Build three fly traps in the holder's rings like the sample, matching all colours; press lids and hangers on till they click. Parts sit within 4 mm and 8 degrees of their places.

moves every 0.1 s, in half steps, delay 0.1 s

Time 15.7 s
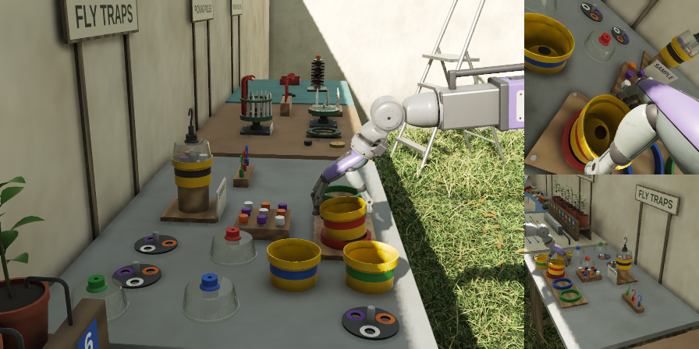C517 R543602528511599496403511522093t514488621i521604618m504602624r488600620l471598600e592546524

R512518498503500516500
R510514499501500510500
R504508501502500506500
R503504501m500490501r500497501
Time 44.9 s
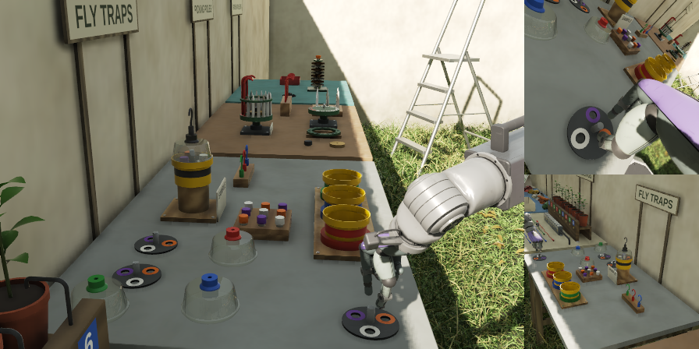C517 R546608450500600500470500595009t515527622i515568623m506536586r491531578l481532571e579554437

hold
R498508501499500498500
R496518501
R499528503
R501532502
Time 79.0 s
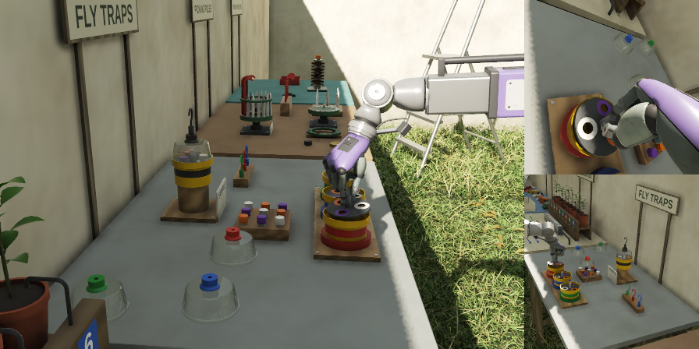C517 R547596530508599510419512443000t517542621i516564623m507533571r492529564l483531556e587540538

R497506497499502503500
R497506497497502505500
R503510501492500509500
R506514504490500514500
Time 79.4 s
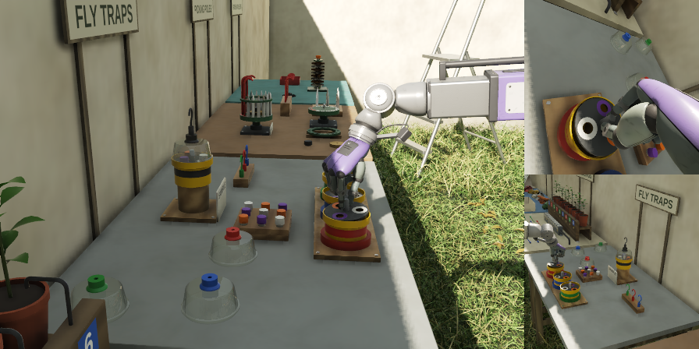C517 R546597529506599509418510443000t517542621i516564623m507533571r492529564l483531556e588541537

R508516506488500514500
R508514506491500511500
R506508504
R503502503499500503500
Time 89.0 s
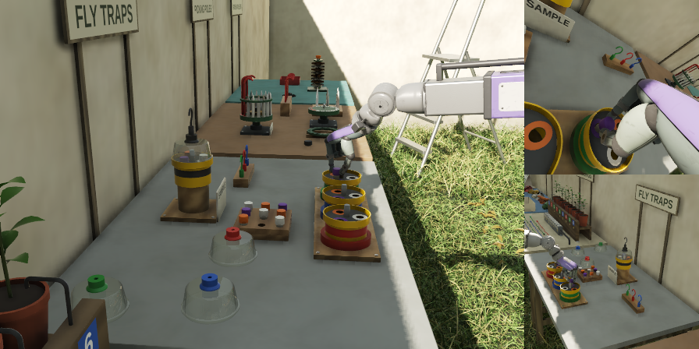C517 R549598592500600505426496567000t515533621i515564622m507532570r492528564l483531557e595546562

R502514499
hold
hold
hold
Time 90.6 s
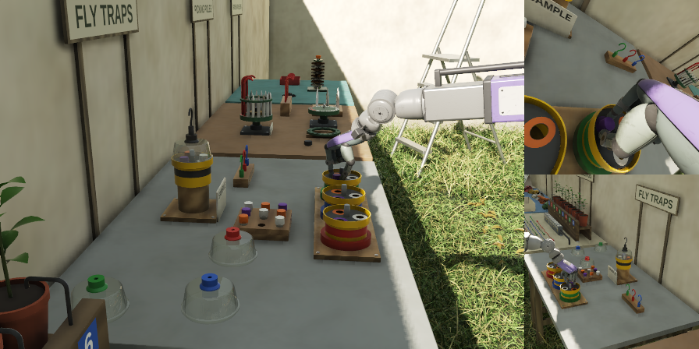C517 R549602592500600505426496567003t515531621i515566623m507532570r492529565l483531557e595549562

Rt500495500i499505500m500500501r500500501l500500501
R501496497t500494500m500500506r500500505l500500502
R498484494t500495500i500504500m500502511r499501509l500500509
R491472486t500497501m500501508l500499508
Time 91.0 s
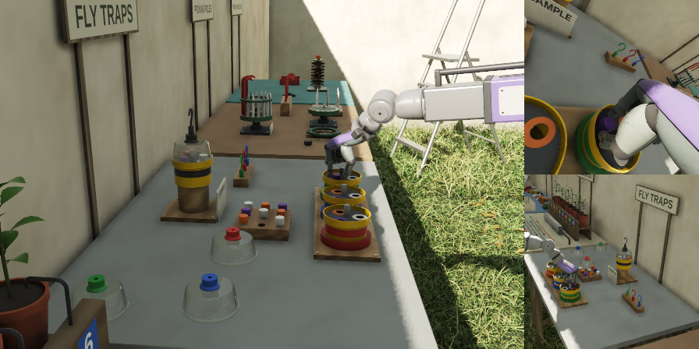C517 R549601592500600505426496567010t515526621i515570623m507532574r492529567l483531558e595548562

R471468461r499502508l500501509
R451474434m500501503r500501503l500500505
R435484412498500501500m500501503r500501503l500501503
R426490402496500501500l500501503
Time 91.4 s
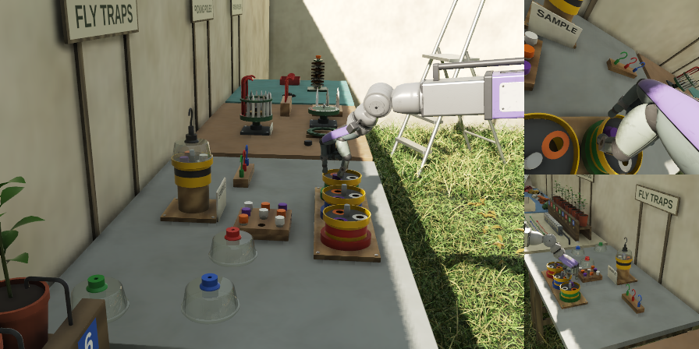C517 R542596582500600505426496567013t515524622i515571623m507534581r492530576l483531567e587544552

R420496396494500500500m499502505r500501501l500501502
R420500396m499502504l500501502
R419506392494500502500l500501502
R424512394494500502500
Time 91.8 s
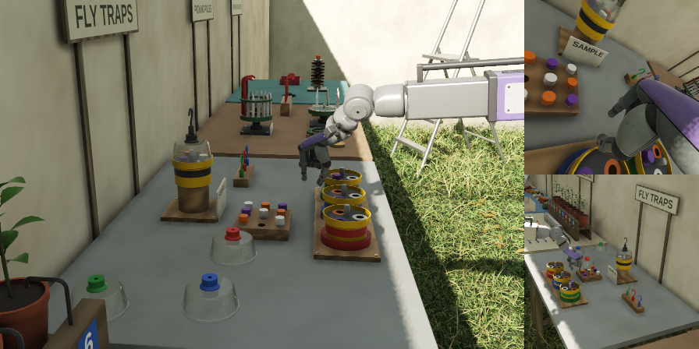C517 R528596564500600503426498568014t515524622i515571623m506535586r492531578l482532569e575543540

R429516403
R439520417
R457524440
R474526466
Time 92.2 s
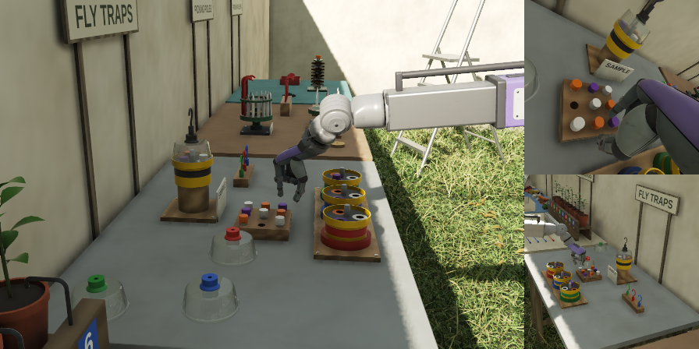C517 R513599544500600501427499568014t515524622i515571623m506536586r492532578l482532570e561546525

R489516487
R499506496
hold
hold
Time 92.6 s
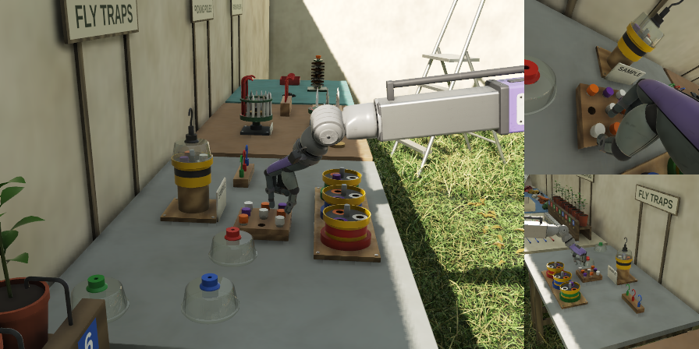C517 R510603539499600500427499568014t515524622i515571623m506536586r492532578l482532570e558550521

hold
hold
hold
R503496501
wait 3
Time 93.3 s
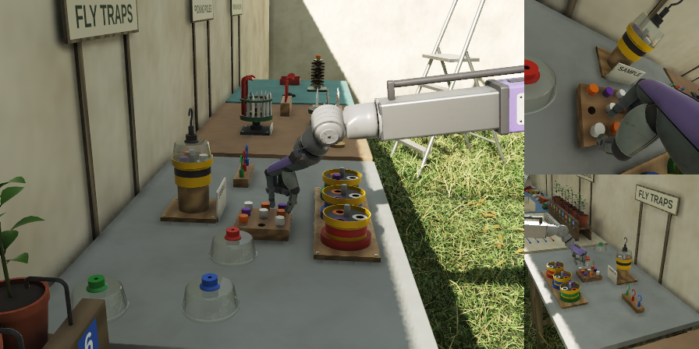C517 R510603539499600500426499568014t515524622i515571623m506536586r492532578l482532570e558549521

R503510503499500498500
R503520503
R503526501
R503524501
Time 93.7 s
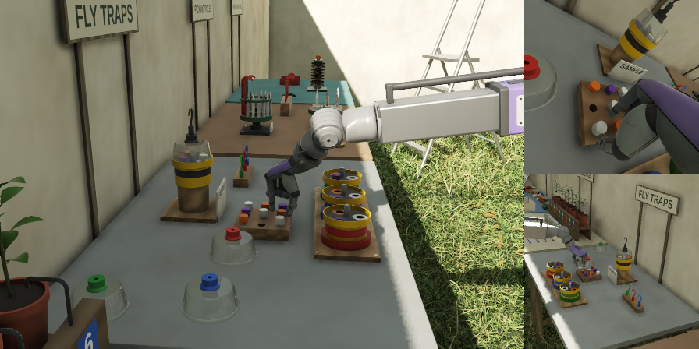C517 R510606539500600500426500568014t515524622i515571623m506536586r492532578l482532570e558552521

R503522501
R503518501
hold
hold
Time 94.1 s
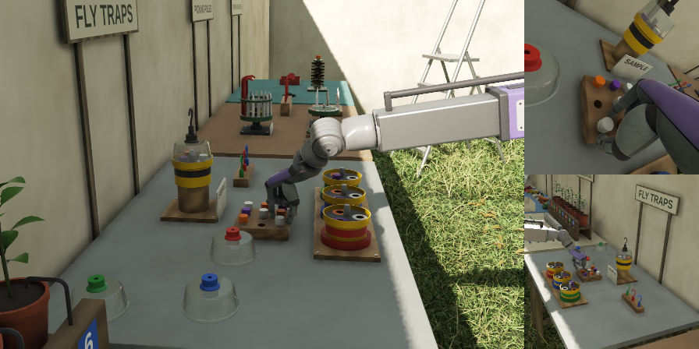C517 R510610539500600500427500568014t515524622i515571623m506536586r492532578l482532570e558555521

hold
Rt500504499i500493499
Rt500506500i500492499
hold
Rt500504500i500498500
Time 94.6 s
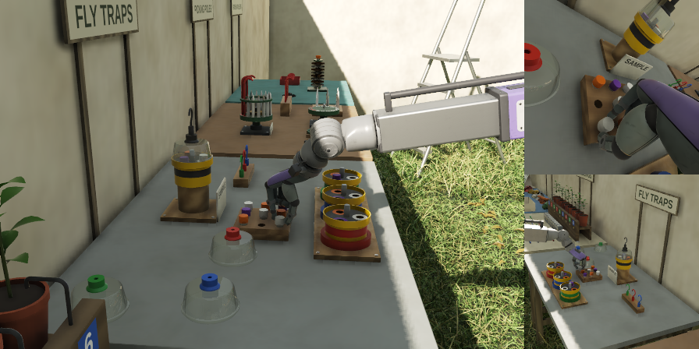C517 R510610539500600500426500568006t515529622i515564622m506536586r492532578l482532570e558556521

Rt500505500
Rt500503499
Rt501507498i501494499m500499497r500499496l501500498
Rt501504498i501495499m501498496l501499496
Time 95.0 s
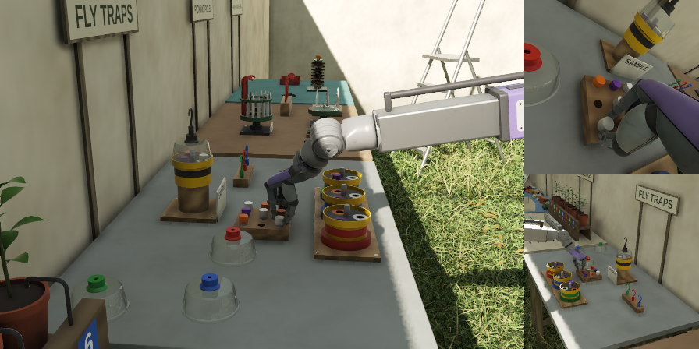C517 R510610539500600500426500568004t515531622i515565623m506536586r492532578l482532570e558555521

R503488501t501506498i501492498m501498496r500499496
R503470501t501507499m500498496r500499496l501499496
R506446504500502500500i501493499m500498496r500499496l501499496
R513428513500506500500t500508498m500499496r500499496
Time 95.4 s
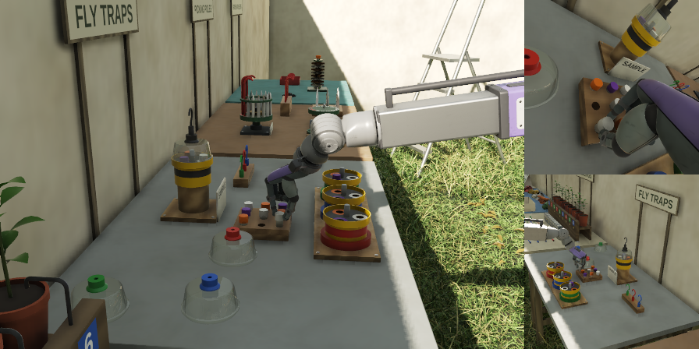C517 R510605540500600500427500568002t515531622i516564622m506533581r492530573l483531564e558551521

R527424531500516500500i501492499m500499496r500499496l501500496
R550430555500528500500t500509497i501490498m500499496r500499496
R569442576500540500500t501511497i501490498m500499496r500499496l501500497
R579456588500546500500t502513496i502489498m500499496r500499496l500500497
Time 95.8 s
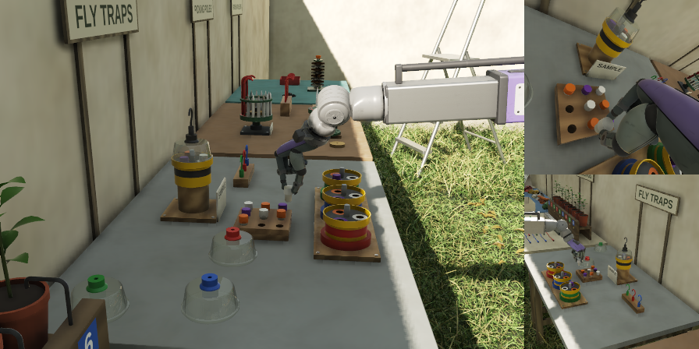C517 R519591549500600500440500580001t514531622i516563622m507532576r492529569l483531560e564539526

R583468595500550500500t502515495i502488497m500500496r500499496
R586476596499550498500t502517494i502486496r500500496
R587484598499550498500m500500497l501500499
R587490600501552497500i502485496m500500497r500500497
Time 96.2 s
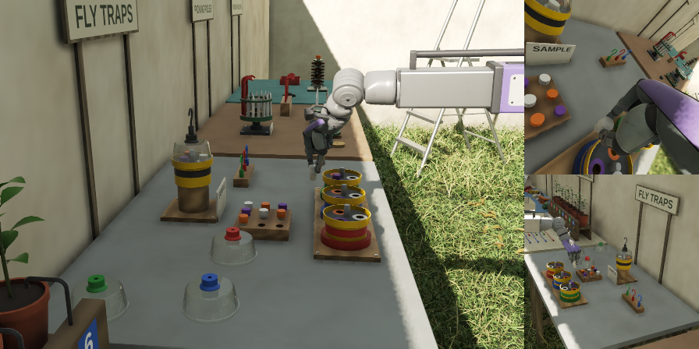C517 R536586569500600499470501596000t515532622i516563622m507532572r492528565l483531557e572535538

R587498598502550499500r500500497
R587504598502550499500
R583514593501548497500
R573522581501544497500
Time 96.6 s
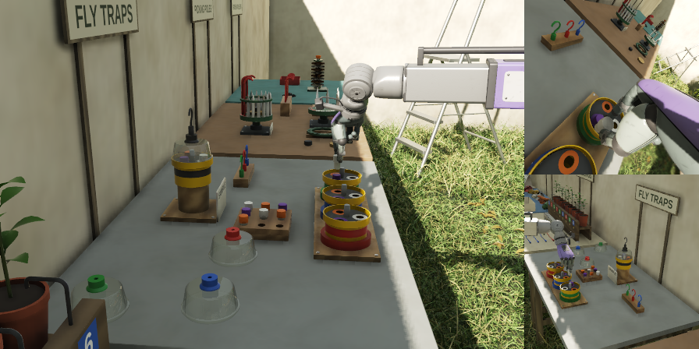C517 R553587588499600499505501600000t515532622i516563622m507532570r493528564l483530556e579535552

R556530562501534497500
R536534539501520497500
R517528520502510499500
R506514506
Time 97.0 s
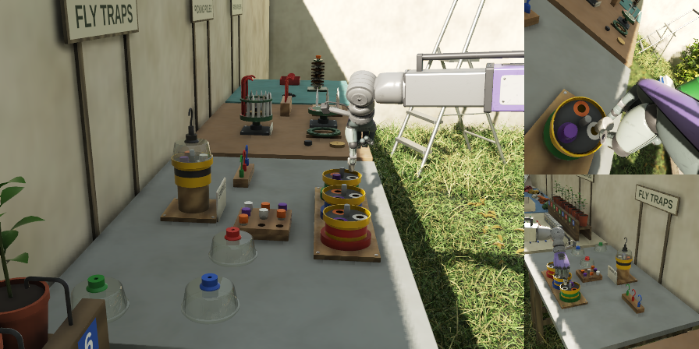C517 R561593597500600500521500598000t515532622i516563622m507532570r493528564l483530556e581541559

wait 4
R502500499
R501500497
hold
hold
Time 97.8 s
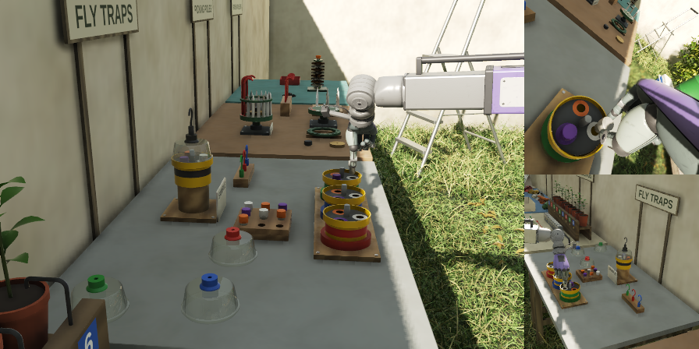C517 R561594597500600500522500598000t515532622i516563622m507532570r493528564l483530556e581541559

hold
R504508501499500503500
R507518502497500505500
R505526503497500503500
R503530501
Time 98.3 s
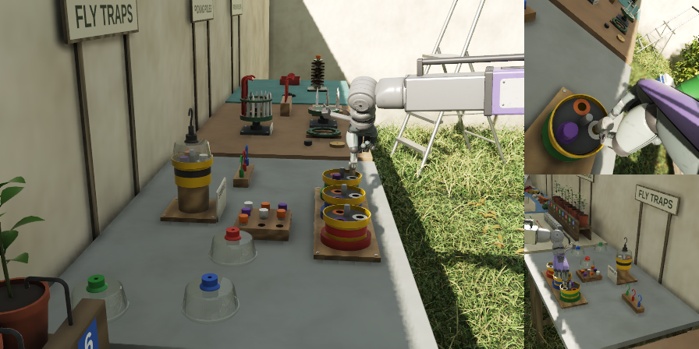C517 R561596597498600499522501598000t515532622i516563622m507532570r493528564l483530556e583544560

R503528501
R503522501
R502512499
R502504499
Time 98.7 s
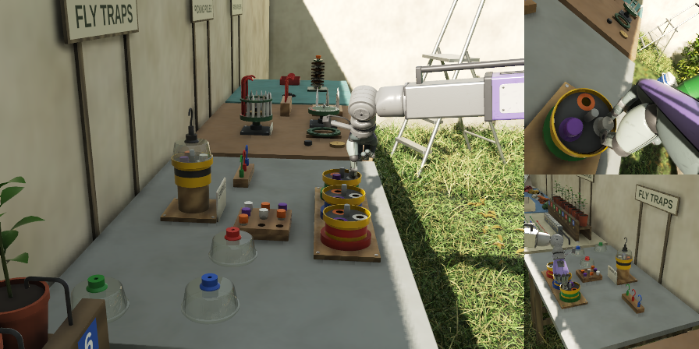C517 R561601597498600498522502598000t515532622i516563622m507532570r493528564l483530556e583548560

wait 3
Rt501508498i501492499r500500499
R500498500t500501500i500499500r500500501l499500500
Rt500499500i500501500r499500500l499500500
Rr500500499l501500500
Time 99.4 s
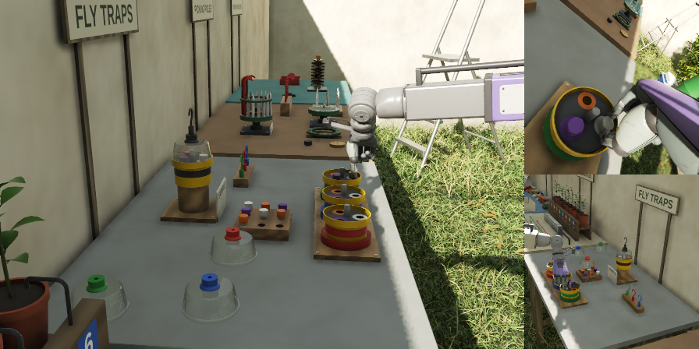C517 R561601597498600498522502598002t514531622i515564622m507532570r493528564l483530556e583547560

Rt500499500i500501500r500500499l501500500
R503498501i500501500
Rt500495500i500505500m500500501r500500501l500500501
R502496499t501493499i500507500m500500503r500500503l500500505
R497482499t501495499m500502510r499502509l500499507
R492464494500496500500i499502500m500501507r499501507l500501509
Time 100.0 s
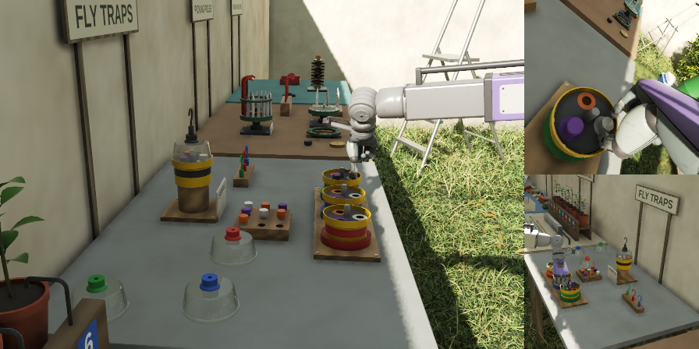C517 R561601597498600498522502598010t515525622i516570623m507532572r493528566l483530559e583546560

R474448483500488500500m500503511l500501506
R452442469501478502500i500499500r500501503
R426456453503468501500i500499500m499502507r500501503l500501502
R407474442502460499500r500501503l500501502
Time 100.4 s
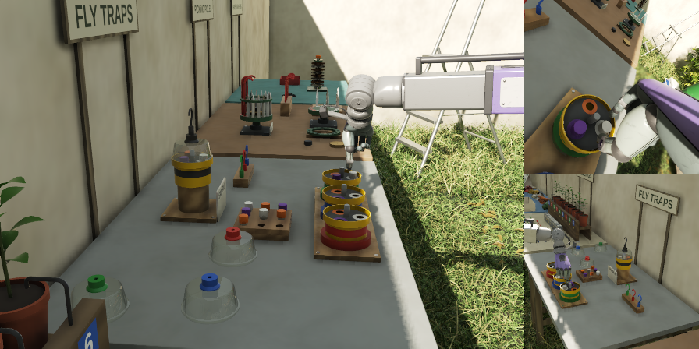C517 R554591593498600499511502599013t515524621i515571623m507535583r492530574l483531565e578538555

R397492435502456499500m500501503r499501503l500501502
R395504435502456499500l500501505
R395516435500456500500m500501501r500501502l500501504
R395524435500456500500l500501502
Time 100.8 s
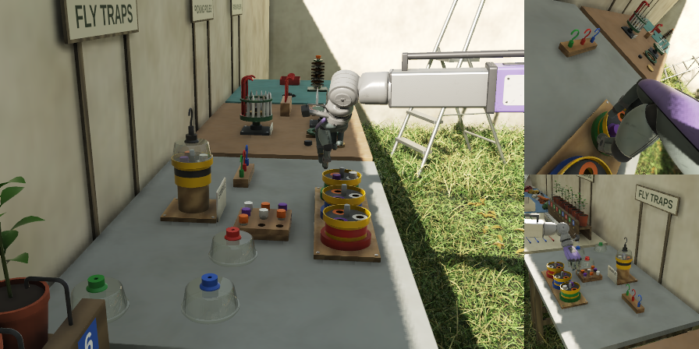C517 R533590580500600500481500598014t515524621i515570623m507536587r491531578l482532569e565539546

R397532437501456502500l500500501
R400534440501456502500l500500501
R410536443501460502500
R423536451499466503500
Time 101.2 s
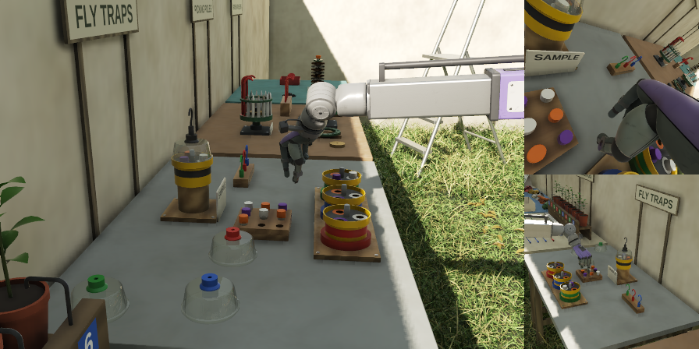C517 R515596569500600500456500590014t515524621i515570623m506536587r492532579l482532570e555543540

R444532464499474503500
R463524478498484501500
R484514490500492500500
hold
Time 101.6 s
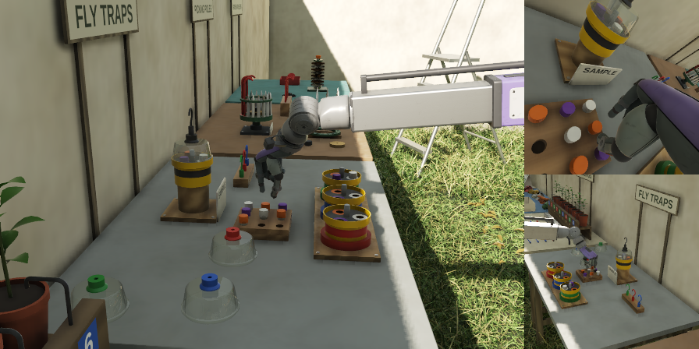C517 R502603561501600500440500580014t515524621i515570623m506536587r492532579l482532570e546549536

R502500499
hold
hold
B500499500
B500497500
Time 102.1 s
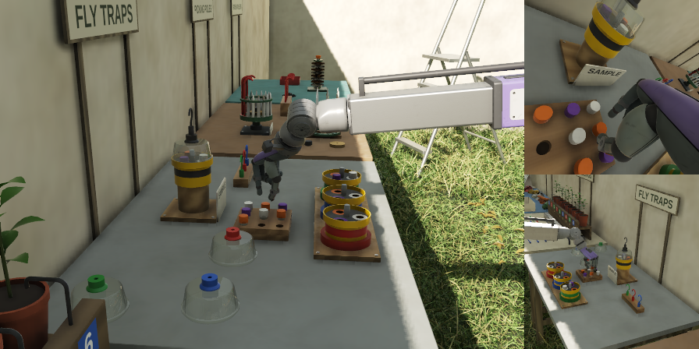C517 R502603560500600500439500579014t515524621i515570623m506536587r492532579l482532570e546550536

B499497500
hold
hold
hold
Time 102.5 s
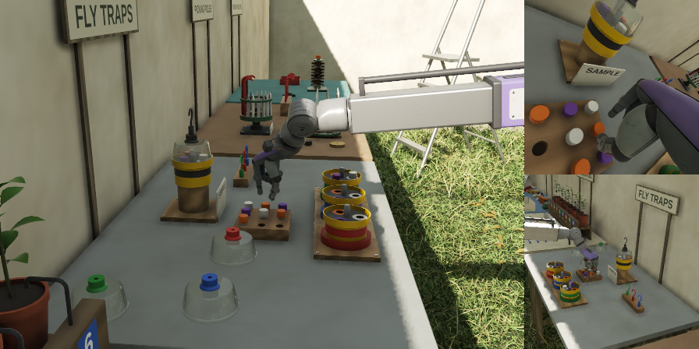C517 R502603561500600500439500579014t515524621i515570623m506536587r492532579l482532570e546550537

hold
hold
R502508499
R502520499
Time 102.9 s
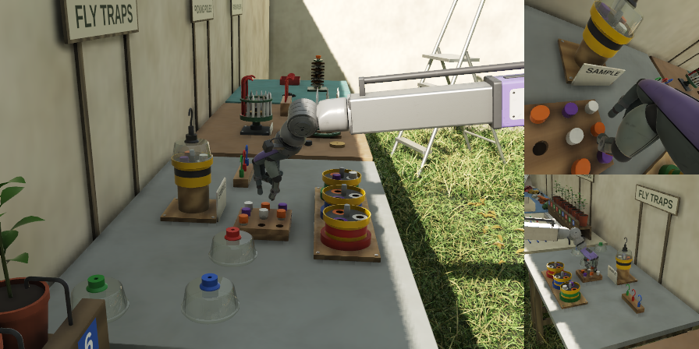C517 R502604561500600500439500579014t515524621i515570623m506536587r492532579l482532570e546550537

R502526499
R503524501
R501518502
R501514502
